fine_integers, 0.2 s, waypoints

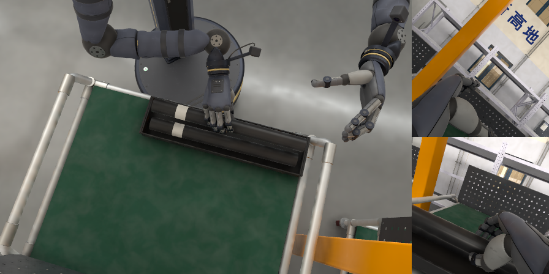R 487 -108 890, 59 -8 -81, 63 -58 51, 34, tips 16 20 125, 21 69 126, 3 70 125, -13 69 121, -27 68 110. L 623 19 1209, -13 -99 2, -95 12 -27, 96, tips 15 12 123, 21 -106 124, 4 -106 125, -13 -107 122, -28 -104 102. Camera 699 -303 1865, -21 12 -97, 49 87 0
48653,-10768,89027,24154,11953,7331,3428,1561,2002,12485,2123,6897,12551,341,6962,12532,-1263,6913,12147,-2747,6771,10965,62308,1866,120889,9381,-14345,13251,9600,1504,1195,12310,2112,-10563,12425,395,-10616,12531,-1257,-10692,12153,-2816,-10436,10222

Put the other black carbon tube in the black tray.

48687,-10810,89086,24169,11951,7331,1944,1429,4055,12043,2101,5959,12344,372,6440,12365,-1191,6653,12123,-2691,6615,10951,62288,1836,120881,9386,-14350,13252,9600,1504,1195,12310,2112,-10563,12425,395,-10616,12531,-1257,-10692,12153,-2816,-10437,10223
